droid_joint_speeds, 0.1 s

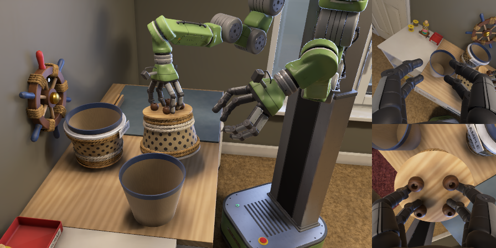R joints -20 28 76 2 54 -125 133, 595 36 1034, 2 20 -98, 39 -91 -18, 80, tips 17 -48 146, 18 48 146, -18 34 146, -18 -34 146. L joints 42 -12 96 47 80 -115 107, 568 407 1175, 77 -21 -61, -6 -97 25, 50, tips 18 37 146, 18 -30 146, -18 -30 146, -18 29 146. Torso joints 720. Base. Camera 933 1034 1613, -32 -79 -53, -93 37 2

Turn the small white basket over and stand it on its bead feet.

[0.43, -0.60, 0.51, 0.18, 0.58, 0.23, -0.42, 0.48, 0.000, 0.000, 0.000, -0.010, 0.002, -0.001, -0.010, 0.011, 0.007, -0.010, -0.008, 0.008, -0.14, 0.03, 0.03, -0.16, 0.36, -0.16, 0.51, 0.62, 0.000, 0.000, 0.000, 0.000, 0.000, 0.000, 0.000, 0.000, 0.000, 0.000, 0.000, 0.000, 0.000, 0.000, 0.000, 0.00]
